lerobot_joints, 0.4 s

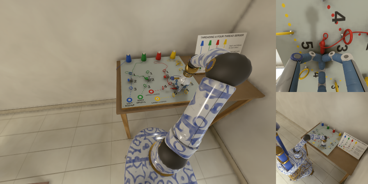R joints 44 29 18 97 -6 56 9, 472 -224 779, 1 7 -100, 84 -55 -3, 0, tips 0 -8 132, 7 4 133, -7 4 132. Torso joints 348. Base. Head -6 51. Camera 15 142 1366, 62 -7 -78, -11 -99 0
{"j1.pos": 44.5, "j2.pos": 29.1, "j3.pos": 18.4, "j4.pos": 97.5, "j5.pos": -6.0, "j6.pos": 56.1, "j7.pos": 8.5, "grip.pos": 0, "thumb_x.pos": 0.0, "thumb_y.pos": -8.1, "thumb_z.pos": 132.4, "index_x.pos": 6.7, "index_y.pos": 4.5, "index_z.pos": 132.5, "middle_x.pos": -6.6, "middle_y.pos": 3.7, "middle_z.pos": 131.8, "t1.pos": 347.6, "forward.pos": 0.0, "left.pos": 0.0, "turn_left.pos": 0.0, "pan.pos": -6.5, "tilt.pos": 51.4}

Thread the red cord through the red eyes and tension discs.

{"j1.pos": 44.5, "j2.pos": 28.7, "j3.pos": 18.5, "j4.pos": 97.2, "j5.pos": -5.9, "j6.pos": 56.7, "j7.pos": 8.4, "grip.pos": 0, "thumb_x.pos": 0.0, "thumb_y.pos": -5.3, "thumb_z.pos": 131.3, "index_x.pos": 4.4, "index_y.pos": 2.4, "index_z.pos": 130.5, "middle_x.pos": -3.7, "middle_y.pos": 1.7, "middle_z.pos": 130.3, "t1.pos": 347.6, "forward.pos": -0.2, "left.pos": 0.0, "turn_left.pos": 0.0, "pan.pos": -6.4, "tilt.pos": 51.4}
